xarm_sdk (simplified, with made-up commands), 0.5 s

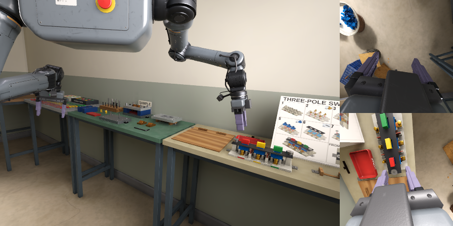R 171 -559 134, -5 -22 -97, -82 56 -8, 50. L 314 357 115, 10 20 -97, 38 -91 -15, 94. Base. Camera -573 -210 334, 98 -4 -21, -3 -100 5
right.set_servo_cartesian([171.1, -559.5, 133.6, -175.0, -11.9, -125.4])
right.set_gripper_position(451)
left.set_servo_cartesian([314.0, 357.1, 115.5, -171.2, -9.9, 21.2])
left.set_gripper_position(850)
base.move(0.0, 0.0, 0.0)

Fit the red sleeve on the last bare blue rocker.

right.set_servo_cartesian([158.6, -510.8, 146.5, -166.3, -10.5, -126.2])
right.set_gripper_position(850)
left.set_servo_cartesian([313.9, 357.5, 115.7, -171.2, -9.9, 21.2])
base.move(-0.1, 0.1, 0.0)
